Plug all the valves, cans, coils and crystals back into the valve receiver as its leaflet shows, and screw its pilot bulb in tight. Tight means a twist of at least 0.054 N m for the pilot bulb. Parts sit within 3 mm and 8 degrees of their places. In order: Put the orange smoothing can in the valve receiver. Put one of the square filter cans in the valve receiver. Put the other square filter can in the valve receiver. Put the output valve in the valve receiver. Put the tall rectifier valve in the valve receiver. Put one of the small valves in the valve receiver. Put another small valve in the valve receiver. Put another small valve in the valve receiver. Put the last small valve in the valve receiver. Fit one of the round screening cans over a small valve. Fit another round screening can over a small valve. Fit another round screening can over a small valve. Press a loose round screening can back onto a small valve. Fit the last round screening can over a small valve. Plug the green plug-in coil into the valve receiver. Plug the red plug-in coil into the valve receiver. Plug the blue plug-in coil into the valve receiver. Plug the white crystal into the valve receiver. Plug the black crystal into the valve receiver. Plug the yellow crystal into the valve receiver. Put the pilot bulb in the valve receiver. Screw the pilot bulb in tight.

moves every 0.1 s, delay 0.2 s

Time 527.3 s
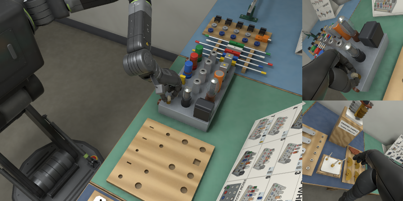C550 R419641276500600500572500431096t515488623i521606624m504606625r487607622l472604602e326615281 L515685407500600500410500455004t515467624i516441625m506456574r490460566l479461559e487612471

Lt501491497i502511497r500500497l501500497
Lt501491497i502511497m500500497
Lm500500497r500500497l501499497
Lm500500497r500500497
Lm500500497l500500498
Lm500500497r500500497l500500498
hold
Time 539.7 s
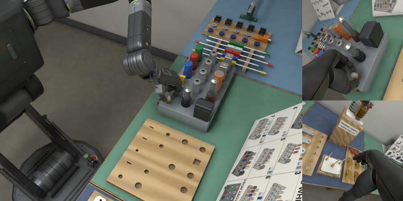C550 R419641276500600500572500431096t515488623i521606624m504606625r487607622l472604602e326615281 L515685407500600500410500455008t516469624i516438626m507455570r490459562l478459556e487612471

Lt498489497i502513496
Lt498489497
Lt497488497i503513496
Li503513496
Lt498487497i504513496
Lt497487497
Lt497486497i502513496
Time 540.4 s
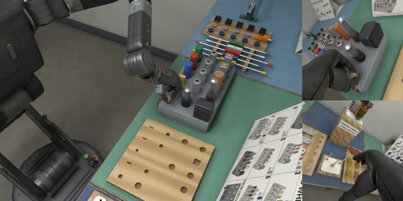C550 R419641276500600500572500431096t515488623i521606624m504606625r487607622l472604602e326615281 L515685406500600500410500456002t515465624i518442626m507455570r490459562l478459556e487612471

Li501513496
hold
Lt492499499i503499500
Lt490502499i506492502
Lt490502499
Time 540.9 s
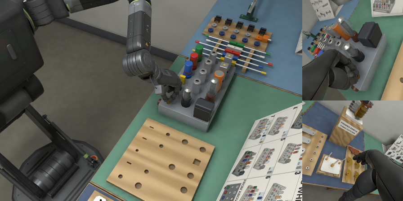C550 R419641275500600500572500431096t515488623i521606624m504606625r487607622l472604602e326615281 L515685406500600500410499456000t512462625i523452624m507455570r490459562l478459556e487612470

Lt497503499i501492501
Lt505506500i494493500
Lt511507500i489493500
Lt512505500i489496500
Lt508499500i494502500
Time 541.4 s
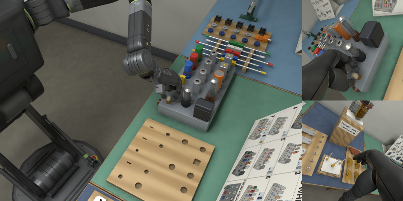C550 R419641276500600500572500431096t515488623i521606624m504606625r487607622l472604602e326615281 L515685407500600500410500455005t506467624i524440626m507455570r490459562l478459556e487612471

Lt504492498i499509498
L500500501t502486497i502514497
Lt498487497i502514496
hold
Li502512496
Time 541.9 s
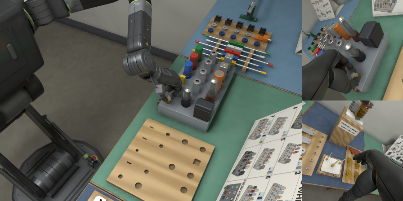C550 R419641276500600500572500431096t515488623i521606624m504606625r487607622l472604602e326615281 L515685407500600500410500456003t516466624i516442626m507455570r490459562l478459556e487612471

Lt498488497i503513496
Lt498487497
Lt497487497i503513496
Lt498486497i503513496
Lt498486497
Lt498486497i501513496
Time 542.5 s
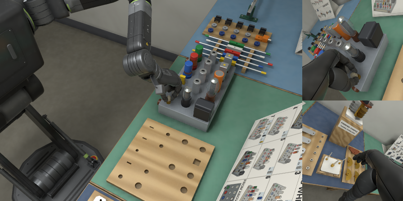C550 R419641275500600500572500431096t515488623i521606624m504606625r487607622l472604602e326615281 L515685406500600500410500456000t514465624i521444626m507455570r490459562l478459556e487612471

Lt493498499i503500500
Lt491501499i505495501
Lt490502499i506492502
Lt495502499i503493501
Lt502505500i497493501
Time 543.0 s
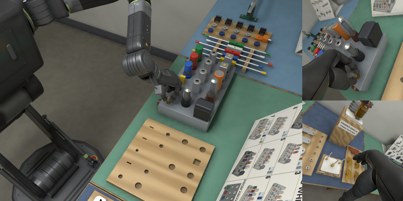C550 R419641276500600500572500431096t515488623i521606624m504606625r487607622l472604602e326615281 L515685407500600500410500455000t505464624i527446625m507455570r490459562l478459556e487612471

Lt509506500i491493500
Lt512506500i488495500
Lt510501500i491499500
Lt505495499i496506499
Lt502488498i500512498
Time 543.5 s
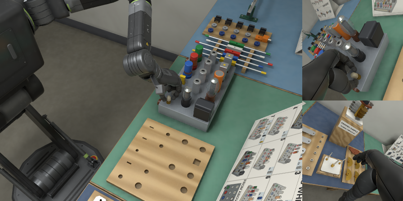C550 R419641276500600500572500431096t515488623i521606624m504606625r487607622l472604602e326615281 L515685407500600500410500455009t515470624i517437626m507455570r490459562l478459556e487612471

Lt501486497i502514497
Lt498488497i502513496
hold
Li503513495
Lt498487497i504513496
Lt497487497i504513496
Lt497486497i503513496
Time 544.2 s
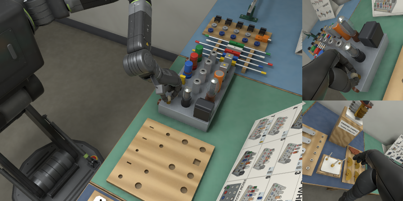C550 R419641276500600500572500431096t515488623i521606624m504606625r487607622l472604602e326615281 L515685407500600500410500455003t515466624i517442626m507455570r490459562l478459556e487612471

Lt498486497i502513496
hold
Lt499486496i500511496
Lt492499499i504497501
Lt490502499i506493502
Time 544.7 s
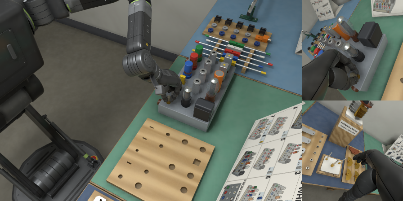C550 R419641275500600500572500431096t515488623i521606624m504606625r487607622l472604602e326615281 L515685406500600500410499456000t513463625i523450624m507455570r490459562l478459556e487612470

Li505491502
Lt498504499i500492500
Lt506506500i493493500
Lt511506500i489494500
Lt511503500i490497500
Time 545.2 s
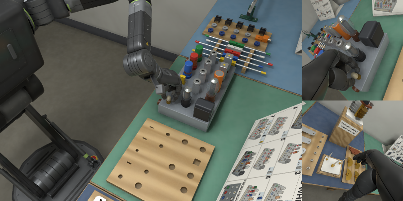C550 R419641276500600500572500431096t515488623i521606624m504606625r487607622l472604602e326615281 L515686407500600500411500455002t504466624i527442625m507455570r490459562l478459556e487612471

Lt507498499i494503499
Lt503491498i499510498
Lt501486497i501514497
Lt498488497i502513497
hold
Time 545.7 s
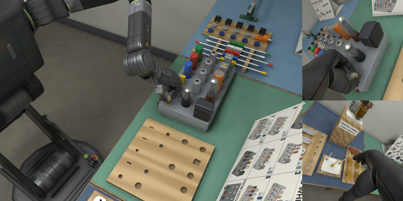C550 R419641276500600500572500431096t515488623i521606624m504606625r487607622l472604602e326615281 L515685407500600500410500455004t516467623i516441625m507455570r490459562l478459556e487612471

Lt498488497i503512496
Lt498488497
Lt498487497i504513496
Lt497486497
Li503513496
Lt498486497i501513496
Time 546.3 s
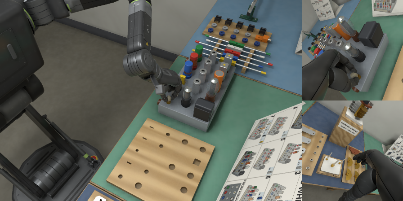C550 R419641275500600500572500431096t515488623i521606624m504606625r487607622l472604602e326615281 L515685406500600500410500456001t514465624i519443626m507455570r490459562l478459556e487612471

hold
Lt493498499i503499500
Lt491501499i505494501
Lt490502499i506493501
Lt496503499i502493501
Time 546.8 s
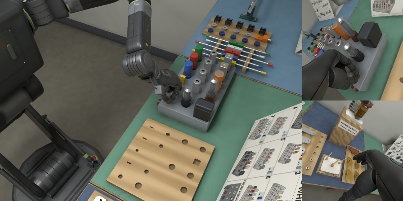C550 R419641275500600500572500431096t515488623i521606624m504606625r487607622l472604602e326615281 L515685406500600500410499456000t510463625i523449624m507455570r490459562l478459556e487612470

Lt504505500i496493501
Lt510506500i490493500
Lt512505500i489496500
Lt509500500i493501500
Lt505493499i498507499
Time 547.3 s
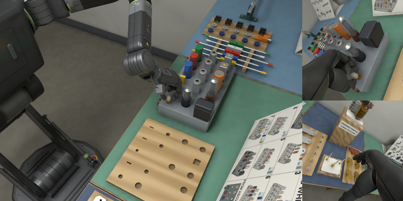C550 R419641276500600500572500431096t515488623i521606624m504606625r487607622l472604602e326615281 L515686407500600500410500455008t510469624i521438626m507455570r490459562l478459556e487612471

Lt502487497i501513497
Lt501487497i502514497
Lt498489497
Lt497489497i502512496
hold
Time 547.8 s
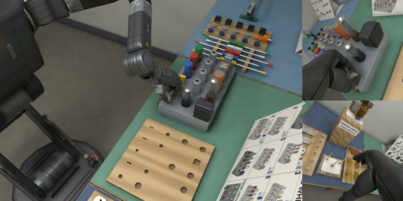C550 R419641276500600500572500431096t515488623i521606624m504606625r487607622l472604602e326615281 L515685407500600500410500455003t517466624i516442626m507455570r490459562l478459556e487612471

hold
Lt498488497i502512496
Li503512496
hold
Lt498488496
Lt498488496
Lt496502500i502498500
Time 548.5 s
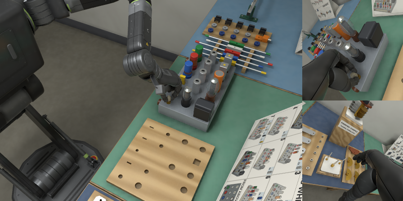C550 R419641275500600500572500431096t515488623i521606624m504606625r487607622l472604602e326615281 L515685406500600500410500455001t515465624i519443626m507455570r490459562l478459556e487612471

Lt495505500i503495500
Li501495500
Lt500504500i499496500
Lt504502500i496498500
Lt506501500i495499500
Lt505499500i496501500
